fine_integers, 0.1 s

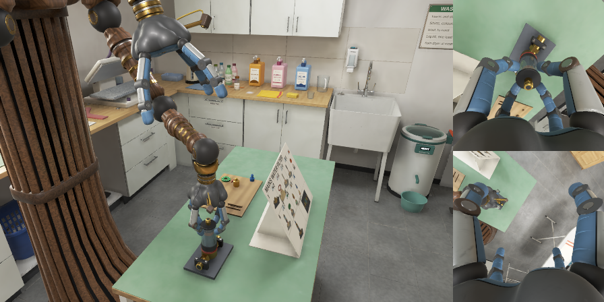R 713 -292 647, 34 -3 -94, -16 -99 -3, 195, tips 0 -110 179, 109 0 179, 0 109 179, -109 0 179. L 682 -109 153, 0 0 -100, -28 -96 0, 55, tips 0 37 179, 38 0 179, 0 -38 179, -38 0 179. Base. Camera 1048 -891 847, -32 84 -43, 94 35 0
71300,-29155,64712,30839,-2540,5405,19540,0,-10961,17892,10941,2,17898,1,10942,17897,-10942,2,17897,68245,-10922,15255,31073,-4432,5,5489,0,3690,17917,3789,-10,17928,-16,-3760,17920,-3764,-12,17943,0,0,0

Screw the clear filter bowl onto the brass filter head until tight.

71276,-29159,64722,30832,-2537,5411,19540,0,-10956,17894,10936,2,17900,1,10936,17900,-10936,2,17900,68243,-10928,15265,31062,-4567,-13,3615,0,3105,17918,3204,-10,17927,-16,-3174,17919,-3177,-12,17943,-5,4,3
